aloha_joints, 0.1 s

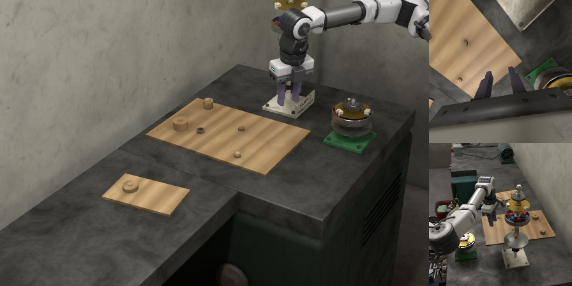R joints 68 101 -83 108 -83 93 95, 712 -123 980, 7 -7 -99, -81 -58 -1, 35. Torso joints 622. Base. Camera 604 1522 1856, 16 -84 -52, -99 -17 -3
[1.193, 1.762, -1.448, 1.888, -1.453, 1.622, 1.656, 0.32, 0.622, 0.000, 0.000, 0.000]

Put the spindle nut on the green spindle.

[1.081, 1.732, -1.496, 1.728, -1.512, 1.582, 1.437, 0.32, 0.622, 0.000, 0.000, 0.000]
